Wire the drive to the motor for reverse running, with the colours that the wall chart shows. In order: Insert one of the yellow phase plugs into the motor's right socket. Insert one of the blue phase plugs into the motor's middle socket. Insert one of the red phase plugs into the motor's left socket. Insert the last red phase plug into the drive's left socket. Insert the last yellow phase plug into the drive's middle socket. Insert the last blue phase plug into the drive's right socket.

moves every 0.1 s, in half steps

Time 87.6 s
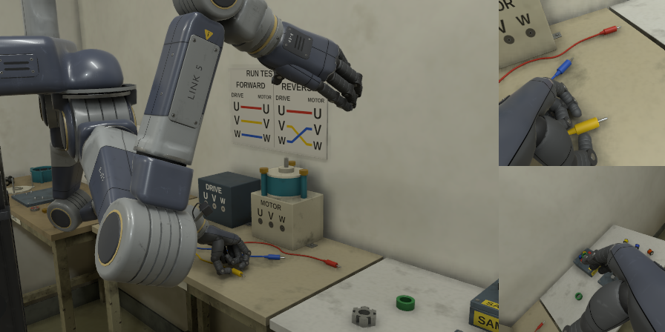C513 R524508436515556581596512474096t515488623i521606624m504606625r487607622l472604602e469548376 L487630530529590467426499433013t517472607i517433608m506456574r490460566l479461559e377594555

L498514501
L497506502
hold
Lt500501500
hold
Lt500495500i501505500
Lt500495500i500505500
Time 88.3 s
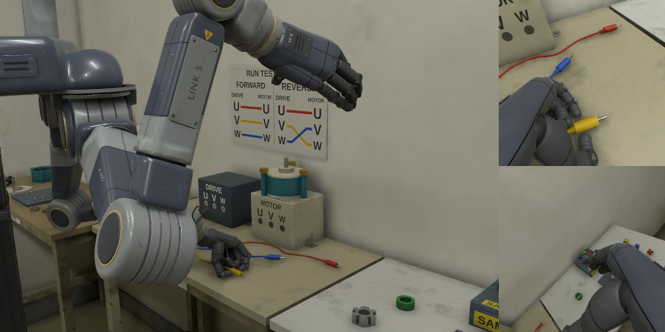C513 R524508436515556581596512474096t515488623i521606624m504606625r487607622l472604602e469548376 L487632531530590467426500433012t518473606i518434607m506456574r490460566l479461559e377594555

L498504501
L498502501i500505500
hold
Lt499499500i500504500
L496504501t499497500i500504500
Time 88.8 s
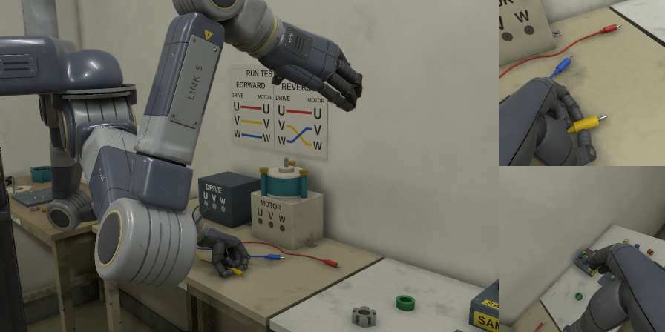C513 R524508436515556581596512474096t515488623i521606624m504606625r487607622l472604602e469548376 L487632531530590467426500433004t518468606i518441607m506456574r490460566l479461559e377594555

L496502501i501504500
Lt500496498i501504498m500500499r500500499
Lt501487493i502512492m500500497r500500497l500500498
L497498500t503479487i504519486
L497490500t503478487i505520486m500500497r500500497l501500497
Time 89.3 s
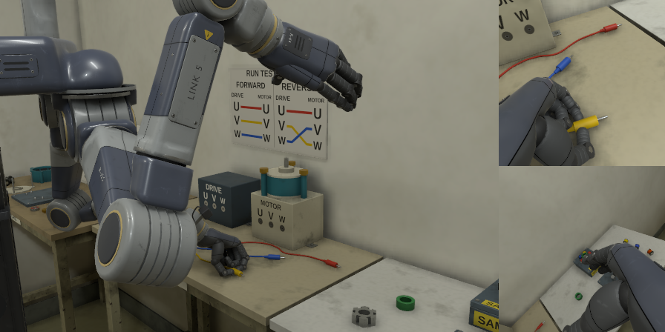C513 R524508436515556581596512474096t515488623i521606624m504606625r487607622l472604602e469548376 L487632531529590467426500433001t518465605i519443606m506456572r490460564l479461558e377594555

L497480500t502482490i504518489m500500497r500500497
L496468498t501486493i503514492m500500497l501499497
L495464497t501490496i502510495m500500497r500500497
L496476498t501490495m500500497r500500497l500500498
Lm500500497l500500498
